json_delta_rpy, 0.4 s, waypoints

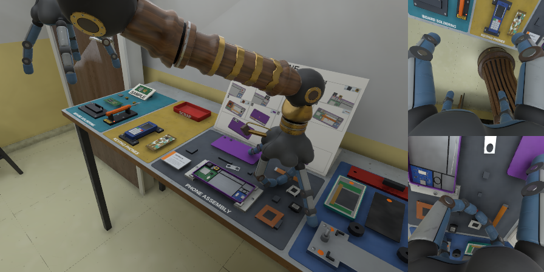R 521 -328 9, 2 2 -100, 61 -80 0, 3, tips 0 -11 163, 139 0 164, 0 11 163, -140 0 162. L 523 267 269, 0 0 -100, 61 -79 0, 195, tips 0 110 179, 110 0 179, 0 -110 179, -110 0 179. Camera -20 -267 469, 82 23 -53, 29 -96 3

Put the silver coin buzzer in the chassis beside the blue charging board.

{"right": {"position": {"x": -0.1, "y": 0.8, "z": 6.9}, "grip": 0.00, "thumb": {"thumb_x": 0.0, "thumb_y": 2.0, "thumb_z": -1.4}, "index": {"index_x": 2.5, "index_y": 0.0, "index_z": -1.6}, "middle": {"middle_x": 0.0, "middle_y": -2.6, "middle_z": -1.6}, "ring": {"ring_x": 3.0, "ring_y": 0.0, "ring_z": 2.7}}, "left": {"position": {"x": -0.2, "y": 0.0, "z": 0.0}}}
